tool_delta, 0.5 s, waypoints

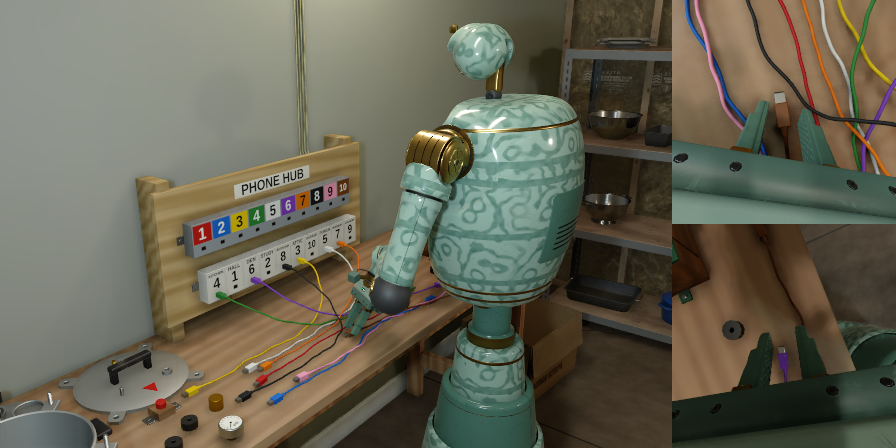R 352 698 1817, 36 89 29, 64 -1 -77, 26. L 30 794 1500, -47 86 -19, -38 0 93, 34. Base. Camera 818, -1 32 95, 100 2 0

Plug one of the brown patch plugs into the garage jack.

R500500500 L497500505500500500500 B500500500
